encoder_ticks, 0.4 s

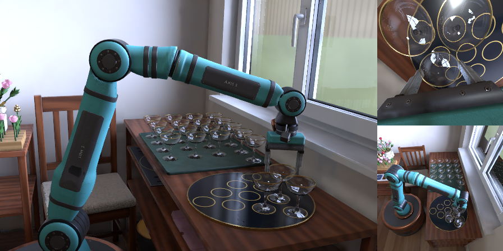R joints -17 12 94 0 74 -85, 743 207 873, 0 0 -100, -98 -21 0, 86. Base. Camera 743 -934 1295, -26 93 -25, 96 28 3
1856,2188,3118,2047,2886,1077,86,0,0,2048

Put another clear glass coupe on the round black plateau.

1857,2190,3122,2047,2880,1076,101,0,0,2048
